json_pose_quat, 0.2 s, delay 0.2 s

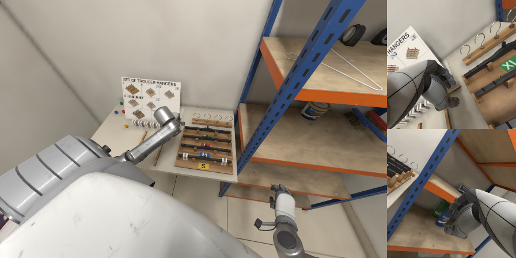R 447 -187 922, 49 5 -87, 87 7 49, 26, tips 15 30 134, 25 71 135, 6 72 136, -11 72 131. L 505 421 953, -1 0 -100, -90 -43 1, 32, tips 15 -26 134, 26 -74 135, 7 -75 136, -11 -43 71. Base. Head 33 51. Camera 118 42 1594, 53 34 -78, 55 -84 0
{"right": {"position": [0.447, -0.187, 0.922], "rotation": [0.171, 0.655, 0.712, 0.190], "gripper": 0.026, "thumb": [0.015, 0.030, 0.134], "index": [0.025, 0.071, 0.135], "middle": [0.006, 0.072, 0.136], "ring": [-0.011, 0.072, 0.131]}, "left": {"position": [0.505, 0.421, 0.953], "rotation": [0.003, 0.845, -0.535, -0.004], "gripper": 0.032, "thumb": [0.015, -0.026, 0.134], "index": [0.026, -0.074, 0.135], "middle": [0.007, -0.075, 0.136], "ring": [-0.011, -0.043, 0.071]}, "base": [0.000, 0.000, 0.000], "head": [0.577, 0.888]}

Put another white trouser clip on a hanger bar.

{"right": {"position": [0.447, -0.186, 0.922]}, "left": {"position": [0.510, 0.507, 0.939], "rotation": [0.001, 0.845, -0.534, -0.002], "thumb": [0.014, -0.026, 0.134], "index": [0.025, -0.074, 0.135], "middle": [0.007, -0.074, 0.136]}}
